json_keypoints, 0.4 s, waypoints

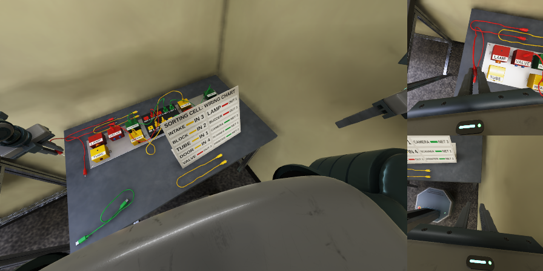R 227 -582 1147, 25 2 -97, 8 -100 0, 28. L 579 516 970, 25 16 -95, 52 -85 -1, 13. Base. Head -19 58. Camera 117 -22 1525, 49 -17 -85, -33 -95 0
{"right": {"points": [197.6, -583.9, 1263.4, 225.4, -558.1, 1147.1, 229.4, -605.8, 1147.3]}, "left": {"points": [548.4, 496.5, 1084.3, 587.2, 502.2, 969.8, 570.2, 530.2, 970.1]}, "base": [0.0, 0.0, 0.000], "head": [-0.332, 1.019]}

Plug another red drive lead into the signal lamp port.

{"right": {"points": [197.6, -584.2, 1263.3, 225.5, -558.3, 1147.0, 229.4, -605.9, 1147.2]}, "left": {"points": [589.2, 413.4, 1058.1, 655.5, 462.0, 970.1, 641.7, 476.9, 970.3]}}
